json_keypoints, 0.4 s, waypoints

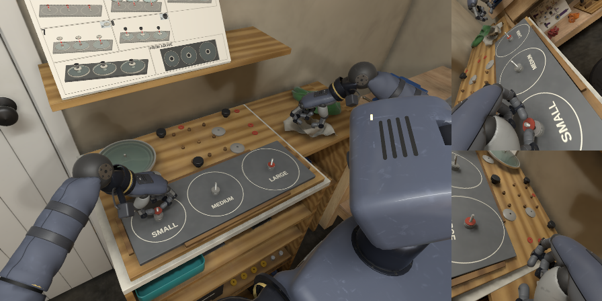R 463 -332 117, 0 0 -100, 78 63 0, 15, tips 17 25 107, 17 68 108, 7 43 74, -10 40 66, -22 39 59. L 446 193 57, 0 0 -100, -6 100 0, 7, tips 18 -31 107, 18 -62 108, 7 -44 63, -10 -43 56, -22 -41 51. Base. Camera 11 306 671, 59 -43 -68, -54 -84 5
{"right": {"points": [463.2, -331.9, 237.0, 449.1, -342.7, 117.0, 476.7, -320.6, 117.0], "thumb": [16.8, 25.5, 106.9], "index": [17.4, 68.2, 107.9], "middle": [6.6, 43.3, 74.3], "ring": [-10.0, 39.9, 65.8], "little": [-21.7, 39.0, 59.2]}, "left": {"points": [446.2, 192.8, 177.3, 445.0, 206.0, 57.2, 446.6, 179.0, 57.3], "thumb": [18.1, -30.9, 106.8], "index": [18.3, -61.6, 108.1], "middle": [6.7, -44.5, 62.8], "ring": [-9.9, -42.5, 56.0], "little": [-21.7, -41.5, 50.7]}, "base": [0.0, 0.0, 0.000]}

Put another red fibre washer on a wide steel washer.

{"right": {"points": [539.9, -288.1, 203.4, 525.9, -298.9, 83.4, 553.5, -276.7, 83.4], "thumb": [16.4, 24.9, 107.2], "index": [17.8, 68.4, 107.8], "middle": [6.6, 43.3, 74.4], "ring": [-10.0, 39.8, 65.1], "little": [-21.2, 39.4, 58.9]}, "left": {"points": [446.7, 193.4, 161.7, 445.5, 205.7, 41.7, 447.0, 180.3, 41.8], "thumb": [18.1, -30.9, 106.3], "index": [18.3, -61.1, 107.6], "middle": [6.7, -44.5, 62.7], "ring": [-10.0, -42.0, 56.6], "little": [-20.9, -40.6, 52.4]}}
